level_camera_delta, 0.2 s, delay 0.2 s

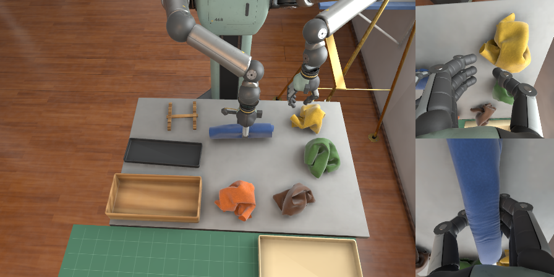R 114 1044 707, 0 100 0, 7 0 100, 18, tips 0 -22 145, 23 14 147, 0 14 147, -23 13 146. L 329 946 777, 0 100 0, 98 -1 -19, 27, tips 0 23 144, 23 -22 146, 0 -22 146, -23 -22 146. Base. Camera 1870, -3 84 54, 100 4 0

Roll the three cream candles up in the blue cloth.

R501507499500500500503t500501500i500504500m500505500r500505500 L500500500500500500501t500500500i500500500m500500500r500500500
